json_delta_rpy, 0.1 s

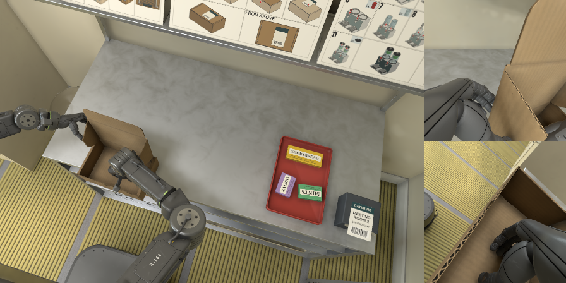R 467 -26 742, -4 -30 -95, 13 94 -30, 35, tips 13 16 105, 18 63 106, 3 64 106, -11 64 102, -23 65 92. L 555 101 861, -28 -73 -62, -96 23 17, 44, tips 11 -10 104, 18 -66 105, 3 -67 105, -11 -68 102, -23 -68 92. Base. Camera 248 -393 1829, 38 9 -92, 28 -96 2

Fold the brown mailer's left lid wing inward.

{"right": {"grip": 0.65}, "left": {"position": {"x": 3.1, "y": -4.0, "z": 3.0}, "rotation": {"roll": -0.3, "pitch": 0.1, "yaw": 0.4}, "grip": 0.31, "thumb": {"thumb_x": 1.0, "thumb_y": -14.6, "thumb_z": -2.8}, "index": {"index_x": -1.0, "index_y": 9.5, "index_z": -1.0}, "middle": {"middle_x": 0.0, "middle_y": 6.0, "middle_z": -1.0}, "ring": {"ring_x": 0.0, "ring_y": 3.0, "ring_z": 0.0}, "little": {"little_x": 0.0, "little_y": 3.4, "little_z": 0.0}}}
